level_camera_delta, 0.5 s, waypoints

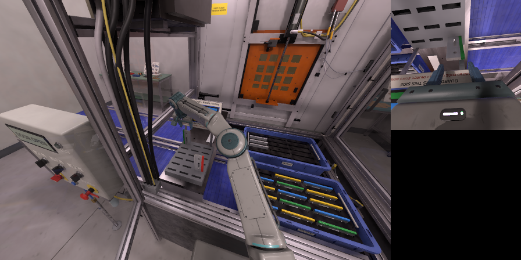R -58 463 691, 13 92 36, -94 0 34, 59. Base. Head 16 35. Camera 1615, 0 58 81, 100 0 0

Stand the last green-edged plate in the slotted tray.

R501544502500500500500 B500500500 E500500
